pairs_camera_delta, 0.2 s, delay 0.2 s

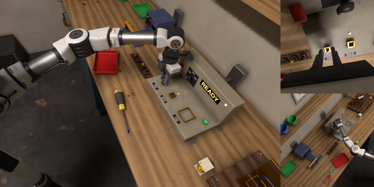R 115 -67 823, -7 61 79, 42 73 -53, 26. Camera 677, 8 -60 -80

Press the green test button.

position x=+11 y=-11 z=-33 rotation rx=+0.3 ry=+0.8 rz=-0.5
